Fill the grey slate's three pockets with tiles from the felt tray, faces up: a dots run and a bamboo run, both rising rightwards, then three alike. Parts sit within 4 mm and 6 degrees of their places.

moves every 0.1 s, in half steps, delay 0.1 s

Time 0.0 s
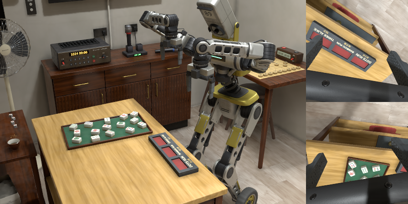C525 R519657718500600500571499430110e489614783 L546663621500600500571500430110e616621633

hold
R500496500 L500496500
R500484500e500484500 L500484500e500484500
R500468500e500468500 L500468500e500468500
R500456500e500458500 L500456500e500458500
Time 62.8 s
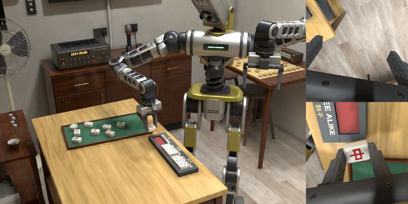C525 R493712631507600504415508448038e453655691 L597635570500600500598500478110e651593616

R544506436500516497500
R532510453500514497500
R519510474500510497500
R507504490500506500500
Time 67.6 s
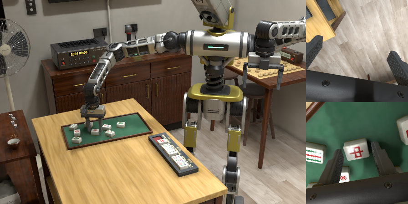C525 R422721647500600500401500510048e447639709 L597635569500600500598500478110e651593616

hold
hold
R501498499500500500481
hold
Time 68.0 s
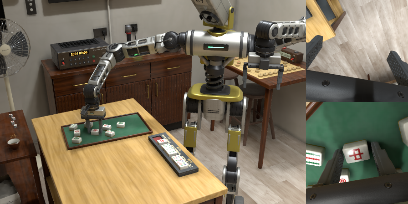C525 R422722647500600500401500510048e447640709 L597635570500600500598500478110e651593616

R500500500
hold
R500496500
R500478500
R503458500500498500500
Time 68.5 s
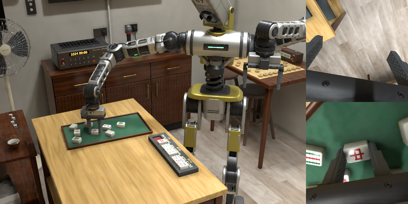C525 R422722647500600500401500510038e447640709 L597635570500600500598500478110e651593616

R516456496501494499500
R534464490500490497500
R557476482500486497500
R576484478500486497500
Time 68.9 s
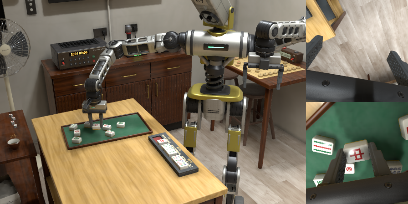C525 R426714646501600500400501506038e447636711 L597635570500600500598500478110e651593616

R588492474499486496500
R594498471500484494500
R594500471502484496500
R594500471500484497500
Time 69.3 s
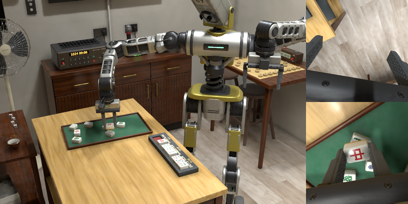C525 R445711640503600500400503494038e447638709 L597635570500600500598500478110e651593616

R594500471500486497500
R594500471502486496500
R594500471502484496500
R596500470499484496500
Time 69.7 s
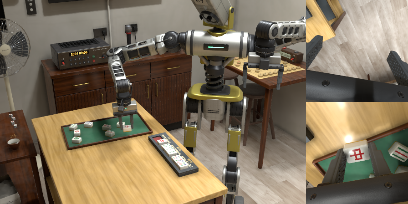C525 R466711634505600501402506483038e448646703 L597635570500600500598500478110e651593616

R597500471499486496500
R596500473502486496500e523536443
R588502474502484496500
R578504475500484497500
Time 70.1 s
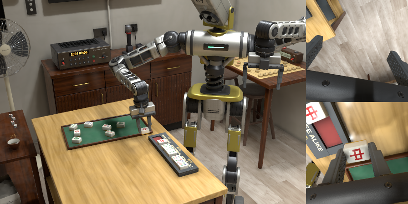C525 R487711627508600502404508472038e452655691 L597635570500600500598500478110e651593616

R561508483500488497500
R541510488500490497500
R521508494
hold
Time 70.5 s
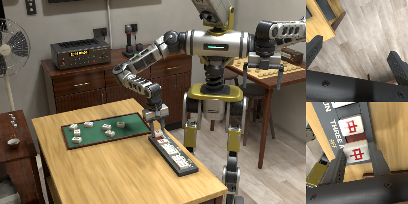C525 R501713623510599504408510462038e457660682 L597635569500600500598500478110e651593616

R500500500
hold
R500502500
R500516497
R502528496
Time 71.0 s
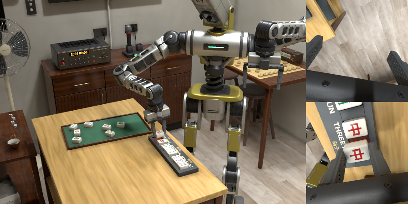C525 R502714623510599503408511462038e458661682 L597635570500600500598500478110e651593616

R500526497
R499516499
R497510497
R496506496500500503500
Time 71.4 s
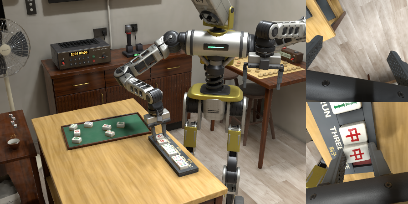C525 R502719622510599504408511462038e459662682 L597635569500600500598500478110e651593616

R499506499497500511500
R501508501492500518510
R501508501494500514500
hold
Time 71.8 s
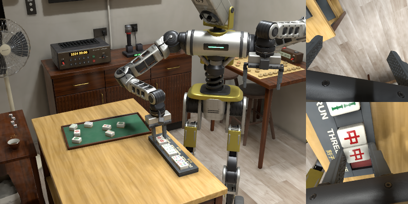C525 R501720622503600501408503461038e460663681 L597635570500600500598500478110e651593616

R500502500
hold
hold
R500496500
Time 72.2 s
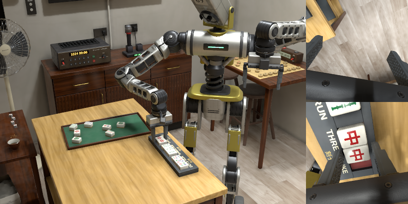C525 R502721622500600500408500461048e460664681 L597635569500600500598500478110e651593616

R500482500
R497468500500498500500
R484470504500488500500
R466480508500478500500
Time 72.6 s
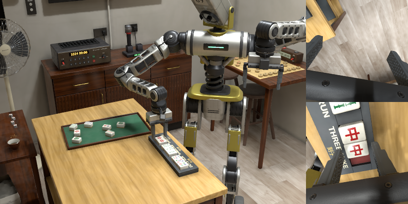C525 R501716622500600500408500460048e459662681 L597635569500600500598500478110e651593616

R443486513500472500500
R425490516500468500500
R412496520500468500500
R406500523500468500500
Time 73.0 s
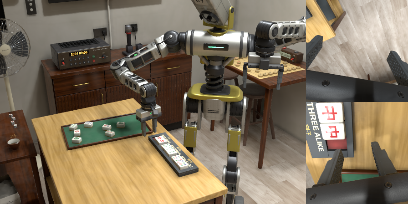C525 R487713625500600500420500441048e454656687 L597635570500600500598500478110e651593616

R403500523500468500500
R405500521500468500500
R405500521500468500500
R405500521500468500500
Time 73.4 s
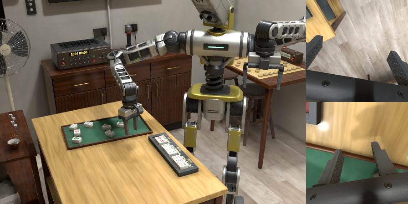C525 R466713630500600500436500423048e449647698 L597635570500600500598500478110e651593616

R405500521501468501500
R403500523501468501500
R403500523500468500500
R405500521500468500500
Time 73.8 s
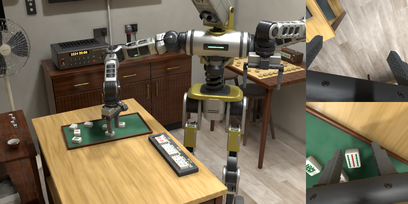C525 R444713635500600500457500410048e447641704 L597635569500600500598500478110e651593616

R405500521500468500500
R406500520500468500500
R403500520499468501500
R406500520499466501500
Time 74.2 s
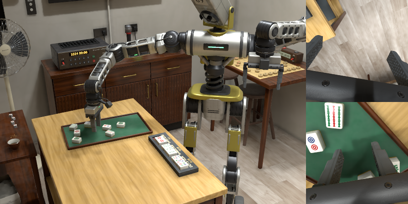C525 R423713640501600500479500402048e447639705 L597635570500600500598500478110e651593616

R412502520501466501500
R419504519501468501500
R437508512500472500500
R457510507500476500500
